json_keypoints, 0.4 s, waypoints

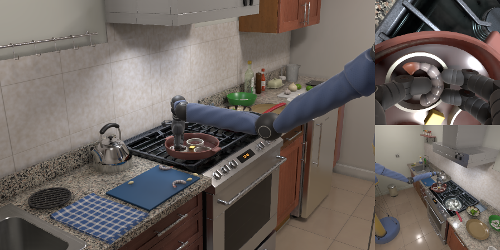R 768 -963 968, 2 -24 -97, -13 -96 24, 11, tips 0 -19 158, 15 14 160, -15 15 159. Base. Camera 868 1058 1780, -7 -94 -32, -100 8 -3
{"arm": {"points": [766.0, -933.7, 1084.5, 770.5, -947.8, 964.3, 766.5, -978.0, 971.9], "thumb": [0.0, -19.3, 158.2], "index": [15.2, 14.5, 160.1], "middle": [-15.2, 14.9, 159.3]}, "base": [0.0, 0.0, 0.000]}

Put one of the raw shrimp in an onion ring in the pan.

{"arm": {"points": [764.4, -933.9, 1085.0, 768.1, -953.5, 966.2, 765.5, -972.8, 971.0], "thumb": [0.0, -16.8, 157.1], "index": [15.2, 12.9, 158.8], "middle": [-15.2, 12.3, 157.9]}}
